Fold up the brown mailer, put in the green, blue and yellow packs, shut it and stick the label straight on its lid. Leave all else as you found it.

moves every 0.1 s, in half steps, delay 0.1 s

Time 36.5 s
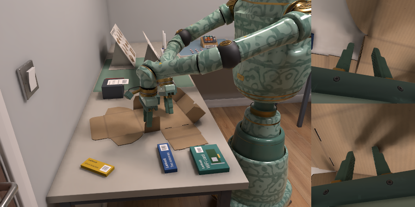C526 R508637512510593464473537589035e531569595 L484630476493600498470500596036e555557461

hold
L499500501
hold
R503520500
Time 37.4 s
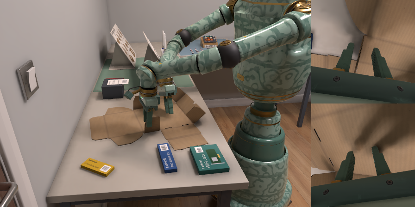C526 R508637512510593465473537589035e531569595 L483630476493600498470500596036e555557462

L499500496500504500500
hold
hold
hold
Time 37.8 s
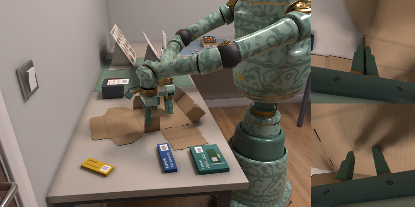C526 R508637512510593465473537589035e531569595 L483630476493600499472500596002e555557461

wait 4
L500502497
hold
hold
L524488504503500486500
L548474512506500475500
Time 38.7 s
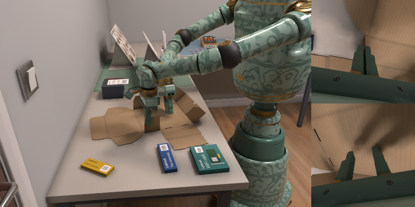C526 R508637512510593465473537589035e531569595 L484630476494600499472499596002e555557461

L565470520509500472500
L571480523507504476500e512490458
L568496526
L563510524503506494500
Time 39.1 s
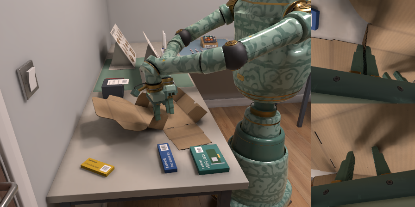C526 R509637511511593465473537589035e531569595 L497625479506600501470500595003e558555450

L551518520499506507500
L535524516496506518500
L528526512493504527500
L525530511491504528500
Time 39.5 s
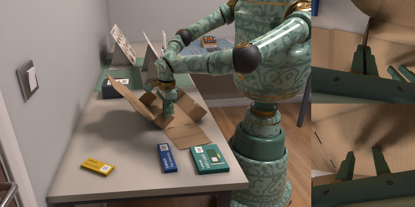C526 R509637511511593465473537589035e531569595 L503625481492600497470500596002e563555441

L521534510493504527500
L518538510493504527500
L517540509493504530500
L513540507493504527500
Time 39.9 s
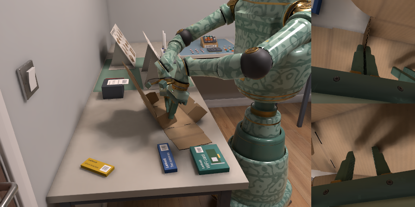C526 R509637511511593465473537589035e531569595 L507627482467594489470500596002e568557434

L507536504497504514500
L500530503
hold
hold
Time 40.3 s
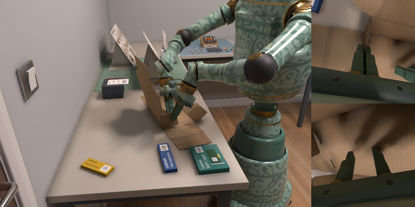C526 R509637511510593465473537589035e531569595 L509629483456589486471500596002e571561432

L497532503
L500538503
hold
L494532500
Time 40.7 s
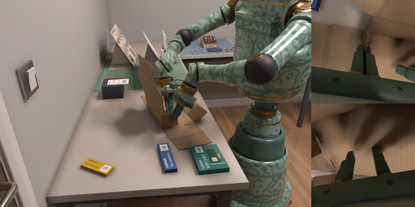C526 R509637511510593464473537589035e531569595 L510630483455588486471500596003e571562432

hold
hold
hold
R497484517504500513515
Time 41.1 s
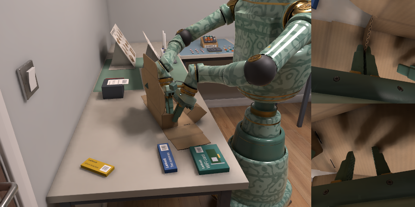C526 R509637511510593464473537589035e531569595 L510631483456589487471500596002e571562432

R493450532507502527500
R487438544508504534500
R487448549508504534500e488456551
R485462551510504535500
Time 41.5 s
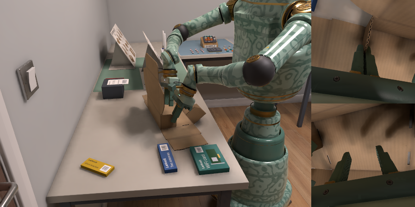C526 R507627520488595470468525592050e528561606 L509632483456589487472500596002e571562433

R483470554511504534500
R484478555511506534500
R485486556511508534500
R490496558510508533500
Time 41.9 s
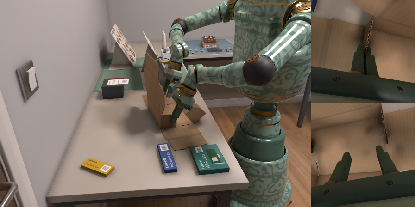C526 R504622530466591477468512594050e528558612 L509632483456589487472500596002e571562433

R497510557508508531500
R518534547505506525500
R537556531503504517500
R521562513e516534499
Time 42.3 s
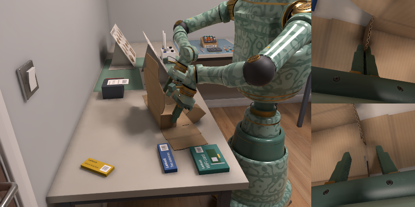C526 R506626541447583483471501596050e531561619 L509632483456589487472500596002e571562433

R489552500e504518487
R459532487500500500500e496506479
R445514481e490498476
R442516481e492498474
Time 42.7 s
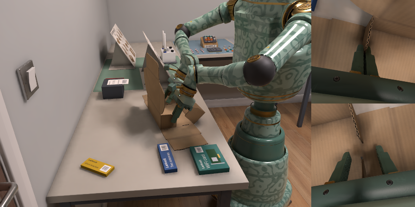C526 R501633540445582484472500596050e532565617 L509632483456589487472500596002e571562433

R446522483e493502473
R456524484
R466524486
R480518491
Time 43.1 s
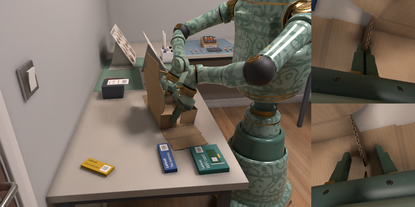C526 R492636536446583484472500596050e530564612 L509632483456589487472500596002e571562433

hold
hold
R500506500
R500506500500500503460
R501508499500500503460
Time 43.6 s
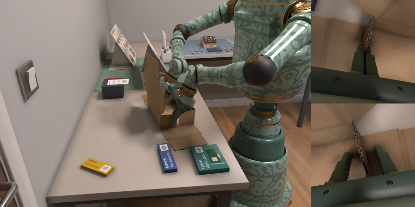C526 R491637536446583484472500596050e530565611 L509632483456589487472500596002e571562433

R500508497500500503462
hold
hold
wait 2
L500514503503500494540
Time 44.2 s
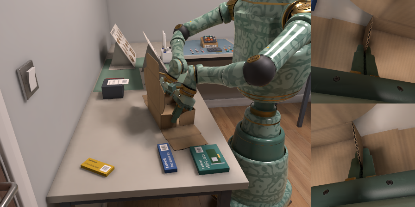C526 R491637536446582484472500596002e530565611 L509632483456589487472500596002e571562433

L503508503503500494540
L516470493503502492540
R501508499 L533434479504502487540
L536434448507504479540
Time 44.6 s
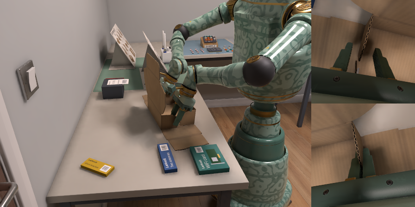C526 R491637536446583484472500596002e530565611 L510631483459590489473500596044e572561432

L532456424509504469535
L529482418512506463500
L527508425512506463500
L526546444513506465500
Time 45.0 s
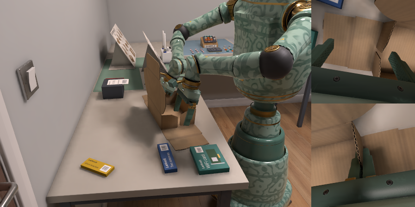C526 R491637535446583484472500596002e530565611 L518622468480598497476498597110e580552420

L524570462512506466500
L516554479506504477500
hold
hold
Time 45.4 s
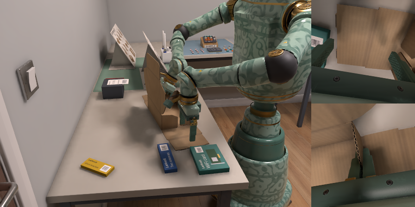C526 R491637535446583484472500596002e530565611 L522632461499600504479496598110e580556421

hold
L517520500
L531540500
L525544497e511514497
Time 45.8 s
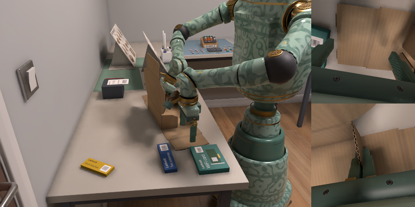C526 R491637535446583484472500596002e530565611 L524635461499600503479497598110e582558420

L509534497
L497518508
L496508518
L496508518
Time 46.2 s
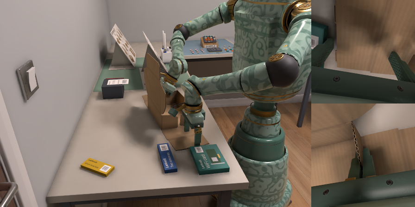C526 R491637535446583484472500596002e530565611 L526640461499600502479497598109e582559421

L497504511
L497498511501500504500
L497488511501500510500
L496482513503500511500
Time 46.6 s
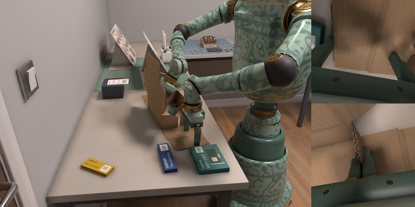C526 R491637535446583484472500596002e530565611 L526640462498600502479498598110e581559421

L494478511507498510500
L493480513508498509500
L493480513510498507500
L493480516510498504500
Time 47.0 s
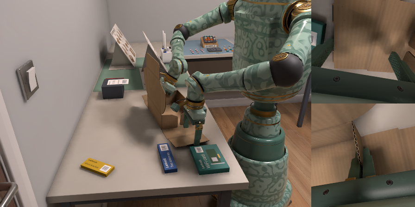C526 R491637536446583484473500596002e530565611 L526636462492600504477495597110e584557419

L491478517511498500500
L490480515513500499500
L489480517513500499500
L484474521511498497500
